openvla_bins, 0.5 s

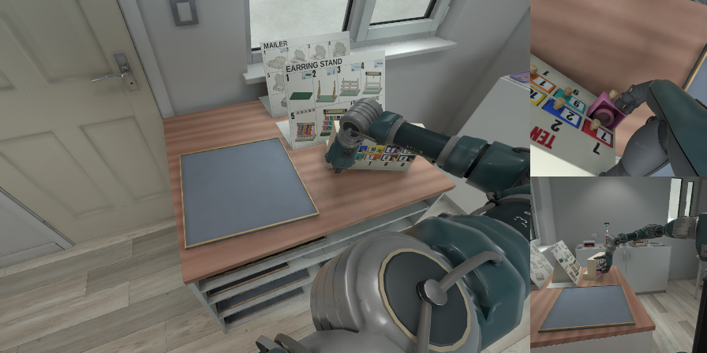R 236 -85 737, 6 -30 95, -4 95 30, 93, tips 15 -15 122, 24 93 126, 6 93 125, -10 41 62, -21 40 56. Base. Head -50 48. Camera 1421, 0 -67 -74

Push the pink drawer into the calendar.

129 124 130 146 129 126 202 128 129 128 128 128 128 128 128 128 128 128 127 128 128 128 128 128 128 128 128
